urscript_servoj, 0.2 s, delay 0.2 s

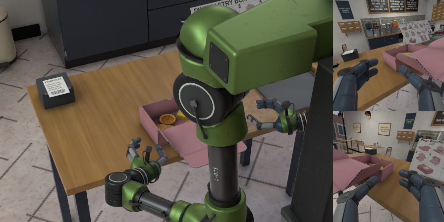R joints 30 -14 97 76 -94 -15, 489 -201 923, 89 44 -11, 45 -86 24, 45, tips 0 -31 146, 12 31 146, -12 30 147. L joints 29 -14 97 76 -94 -15, 491 197 924, 89 -45 -11, -46 -86 -23, 45, tips 0 31 146, 12 -31 147, -12 -30 146. Torso joints 676. Base. Camera -633 652 2009, 71 -33 -62, -43 -90 -1
servoj([0.5224, -0.2510, 1.6922, 1.3239, -1.6422, -0.2684]) # right
rq_move(165) # right
set_thumb([0.000, -0.031, 0.146]) # right
set_index([0.012, 0.031, 0.146]) # right
set_middle([-0.012, 0.030, 0.147]) # right
servoj([0.5081, -0.2455, 1.6879, 1.3265, -1.6379, -0.2631]) # left
rq_move(165) # left
set_thumb([0.000, 0.031, 0.146]) # left
set_index([0.012, -0.031, 0.147]) # left
set_middle([-0.012, -0.030, 0.146]) # left
set_torso([0.676])
set_base([0.000, 0.000, 0.0000])

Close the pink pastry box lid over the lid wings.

servoj([0.5280, -0.2248, 1.4041, 1.3671, -1.5323, -0.9989]) # right
rq_move(166) # right
set_index([0.012, 0.030, 0.147]) # right
servoj([0.5155, -0.2233, 1.4056, 1.3670, -1.5286, -0.9953]) # left
rq_move(166) # left
set_thumb([0.000, 0.032, 0.146]) # left
set_index([0.012, -0.031, 0.146]) # left
set_middle([-0.012, -0.030, 0.147]) # left
set_base([0.000, 0.000, 0.0001])
